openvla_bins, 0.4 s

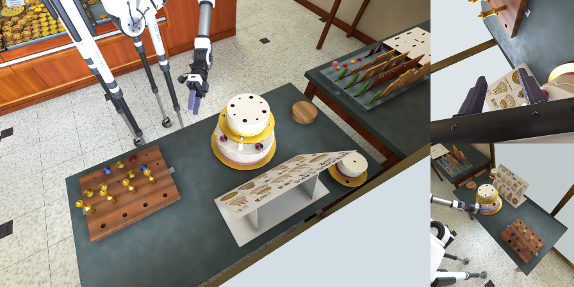R -87 -135 828, -14 98 -16, 21 18 96, 51. Base. Camera 825, -3 -54 -84

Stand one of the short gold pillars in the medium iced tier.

89 172 98 181 144 135 84 128 128 128
